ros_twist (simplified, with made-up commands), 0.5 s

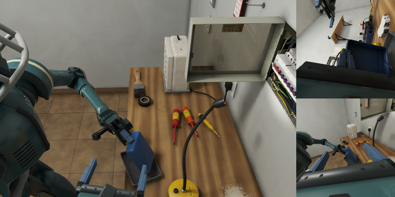R 393 -157 310, 18 97 -16, 98 -18 0, 110. L 411 60 142, 47 -83 30, 41 -9 -91, 2. Camera 457 -506 828, 2 75 -66, 100 -3 -1

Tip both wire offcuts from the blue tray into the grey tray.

right_twist: {linear: {x: 0.000, y: 0.000, z: 0.000}, angular: {x: 0.00, y: 0.00, z: 0.00}}
right_gripper: {position: 0.110}
left_twist: {linear: {x: -0.017, y: 0.006, z: -0.007}, angular: {x: -0.03, y: -0.13, z: 0.00}}
left_gripper: {position: 0.000}
